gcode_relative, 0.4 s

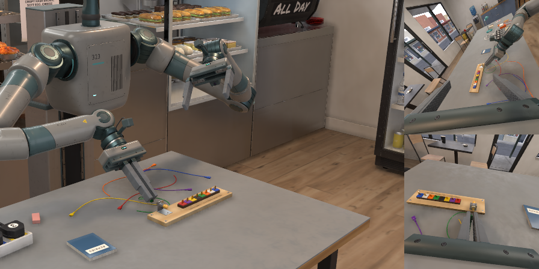R 587 -320 41, 78 -8 -62, -10 -100 0, 9. L 542 -2 244, 42 -80 -42, -89 -27 -37, 128. Camera 1578 -1515 727, -54 78 -31, 82 58 3

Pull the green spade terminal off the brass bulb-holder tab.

T1 G91 G1 X-7.3 Y4.6 Z-13.1 A0.3 B0.7 C0.0 S0.2
